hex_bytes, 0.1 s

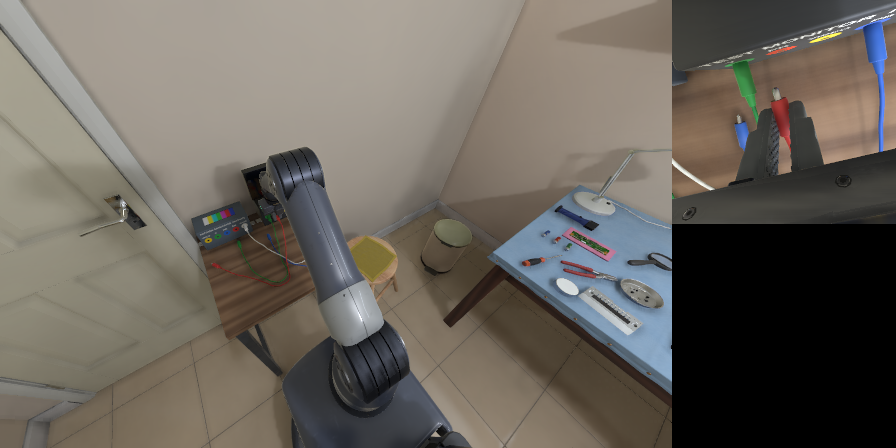R -245 662 657, -15 97 21, 83 0 56, 12. Base. Camera 743, 0 73 68, 100 0 0

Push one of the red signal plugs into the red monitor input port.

80C8158617FB809802FFF800800800
